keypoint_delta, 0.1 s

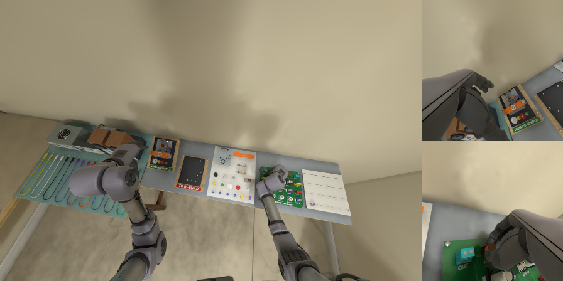R 395 892 209, 6 100 7, 76 -10 64, 8, tips 15 36 123, 21 58 125, 5 58 124, -12 43 56, -28 40 51. L -289 557 179, -7 100 6, -5 6 -100, 96, tips 15 12 123, 26 -105 124, 5 -106 125, -16 -106 122, -40 -102 103. Base. Head -6 64. Camera 930, 0 90 43, 100 0 0

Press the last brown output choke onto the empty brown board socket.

R499511497503500501492502492t509549466i498471484m500475485r500500500l500500500 L499499499499500500499501500t500500500l500500500 B500500500
